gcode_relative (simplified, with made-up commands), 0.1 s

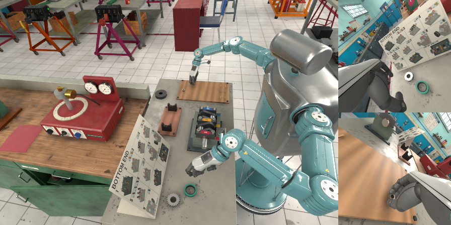R 504 -497 15, -1 0 -100, 52 85 0, 11, tips 15 34 124, 24 61 125, 6 58 125. L 508 384 202, 0 0 -100, -95 -31 0, 31, tips 16 -15 108, 16 -79 109, 6 -44 74. Base. Camera 561 781 938, 9 -71 -70, -100 -6 -7

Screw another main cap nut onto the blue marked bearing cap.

T1 G91 G1 X0.3 Y0.7 Z3.2 A0.0 B0.0 C0.0 S0.0
T2 G91 G1 X0.0 Y0.0 Z0.0 A0.0 B0.0 C0.0 S31.0
